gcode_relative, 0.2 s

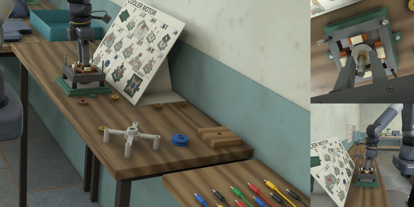R 440 244 916, 13 0 -99, 1 -100 0, 26. Camera -128 -1303 1442, 45 81 -37, 89 -44 10

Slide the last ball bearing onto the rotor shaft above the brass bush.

G91 G1 X-1.7 Y-0.4 Z35.0
